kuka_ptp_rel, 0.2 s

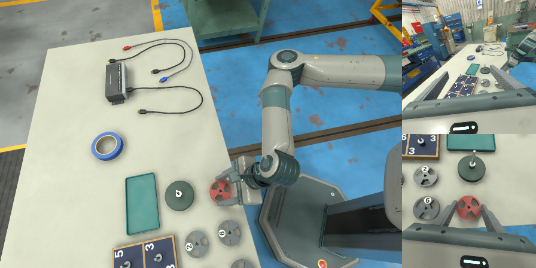R joints 79 -1 -89 105 -128 89 -101, 545 190 27, 43 20 -88, 43 -90 0, 74. L joints -10 52 71 119 -73 86 -21, 410 551 303, 84 -47 -28, -50 -87 -3, 128. Torso joints 655. Camera 530 339 710, 21 -41 -89, -91 -41 -3

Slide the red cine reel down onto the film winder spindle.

R: PTP_REL {A1 3.01, A2 0.37, A3 2.43, A4 -0.54, A5 3.96, A6 -0.85, A7 -4.66}
R: GRIP(58.0)
